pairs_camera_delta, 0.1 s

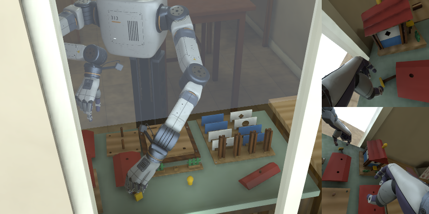R -254 24 1489, 4 82 57, -30 56 -78, 32, tips 15 14 124, 16 79 125, 6 44 74, -10 40 66, -22 39 60. L -82 279 1366, -5 75 66, 77 -39 51, 29, tips 15 -17 124, 15 -77 126, 6 -43 74, -10 -40 66, -21 -39 59. Base. Camera 1066, -4 -82 -57

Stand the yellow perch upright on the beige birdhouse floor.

R: position x=+0 y=+0 z=+0 grip=-1 thumb thumb_x=+0 thumb_y=+0 thumb_z=+0 index index_x=+0 index_y=+0 index_z=+0 middle middle_x=+0 middle_y=+0 middle_z=+0 ring ring_x=+0 ring_y=+0 ring_z=+0 little little_x=+0 little_y=+0 little_z=+0 | L: position x=+0 y=+0 z=+0 rotation rx=+0.0 ry=+0.0 rz=-0.1 grip=-8 thumb thumb_x=+1 thumb_y=-5 thumb_z=+0 index index_x=+6 index_y=+6 index_z=-1 middle middle_x=+0 middle_y=+0 middle_z=+0 ring ring_x=+0 ring_y=+0 ring_z=+0 little little_x=+0 little_y=+0 little_z=+0 | base forward=+0 left=+0 turn_left=+0.0
